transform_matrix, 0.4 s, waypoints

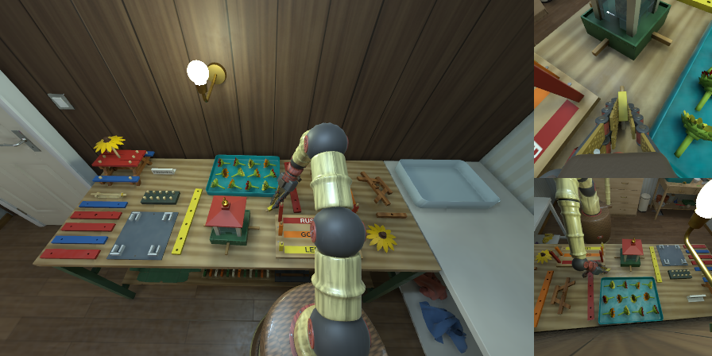R 616 -97 32, -12 48 -87, 97 25 0, 17. Base. Camera 54 161 926, 62 -24 -74, -35 -94 0
matrix: -0.220 0.968 -0.121 0.616 0.841 0.251 0.480 -0.097 0.495 0.004 -0.869 0.032; gripper: 0.017
base: 0.000 0.000 0.000

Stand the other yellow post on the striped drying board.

matrix: -0.204 0.974 -0.103 0.612 0.869 0.228 0.439 -0.103 0.451 0.000 -0.893 0.077; gripper: 0.007
